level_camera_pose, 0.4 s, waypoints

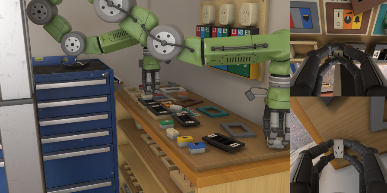R 358 347 846, 0 100 0, 12 0 99, 18, tips 18 -17 146, 18 17 146, -18 17 146, -18 -17 146. L 17 317 1321, 0 100 -1, 30 -1 -96, 0, tips 18 7 147, 18 -6 147, -18 -5 146, -18 7 147. Base. Camera 391, -1 25 97, 100 2 0
R590587462500600500512500599018t500500500i500500500m500500500r500500500 L504579580500600499530499404000t500500500i500500500m500500500r500500500 B500500500

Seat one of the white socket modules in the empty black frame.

R589587462500600500512500599003t500508497i500487495m500488495r500512496 L503586580t500496498i500507497m500506498r500495498
